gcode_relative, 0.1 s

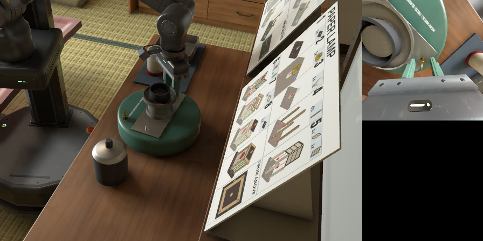R 325 570 83, -1 0 -100, -87 -49 1, 39. Camera 1293 582 849, -74 2 -68, -2 100 5

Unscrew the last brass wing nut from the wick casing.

G91 G1 X0.0 Y0.0 Z0.0 A0.0 B0.0 C-12.8 S38.8
